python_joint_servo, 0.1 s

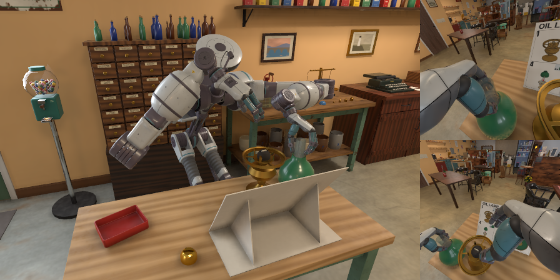R joints 107 51 -28 128 78 -99 80, 620 -154 379, 5 51 -86, 99 -10 0, 82, tips 21 6 153, 30 109 155, 6 109 154. L joints 130 54 -88 136 52 -91 118, 657 119 159, 21 -29 -94, -86 -50 -4, 38, tips 22 -26 153, 30 -85 154, 6 -84 154. Torso joints 287. Camera 1325 -767 676, -78 48 -41, 52 85 -1
right.servo_j([1.869, 0.884, -0.486, 2.235, 1.363, -1.725, 1.390])
right.gripper.move(0.082)
right.move_thumb(0.021, 0.006, 0.153)
right.move_index(0.030, 0.109, 0.155)
right.move_middle(0.006, 0.109, 0.154)
left.servo_j([2.260, 0.934, -1.529, 2.377, 0.903, -1.585, 2.066])
left.gripper.move(0.038)
left.move_thumb(0.022, -0.026, 0.153)
left.move_index(0.030, -0.085, 0.154)
left.move_middle(0.006, -0.084, 0.154)
torso.move(0.287)

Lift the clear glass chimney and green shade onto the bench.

right.gripper.move(0.083)
right.move_thumb(0.021, 0.007, 0.153)
right.move_middle(0.006, 0.110, 0.154)
left.servo_j([2.259, 0.935, -1.529, 2.377, 0.902, -1.585, 2.067])
left.gripper.move(0.025)
left.move_thumb(0.021, -0.025, 0.153)
left.move_index(0.029, -0.085, 0.154)
left.move_middle(0.006, -0.085, 0.154)
